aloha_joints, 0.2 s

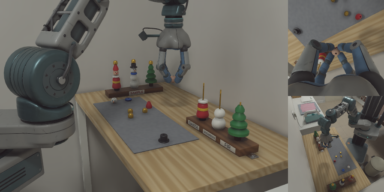R joints 63 -49 34 69 -1 77 10, 587 -258 144, 0 0 -100, 92 -40 0, 20, tips 0 -19 157, 19 0 157, 0 19 157, -20 0 157. Torso joints 508. Camera -289 -586 370, 85 43 -30, 44 -90 -2
[1.104, -0.864, 0.602, 1.199, -0.011, 1.342, 0.177, 0.12, 0.000, -0.019, 0.157, 0.019, 0.000, 0.157, 0.000, 0.019, 0.157, -0.020, 0.000, 0.157, 0.508]

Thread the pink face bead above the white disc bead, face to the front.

[1.173, -0.854, 0.643, 1.083, 0.002, 1.413, -0.320, 0.03, 0.000, -0.016, 0.155, 0.011, 0.000, 0.154, 0.000, 0.012, 0.154, -0.011, 0.000, 0.154, 0.509]
